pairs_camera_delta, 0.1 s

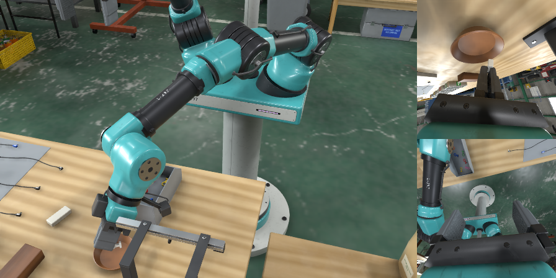R -250 -261 771, 1 78 62, -95 -19 25, 94. L -211 208 749, -41 89 19, 30 33 -90, 3. Camera 693, -1 -78 -62

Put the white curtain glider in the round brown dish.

R: position x=+0 y=+0 z=+0 | L: position x=+0 y=+14 z=+9 rotation rx=-2.0 ry=+2.7 rz=+1.5 grip=-3
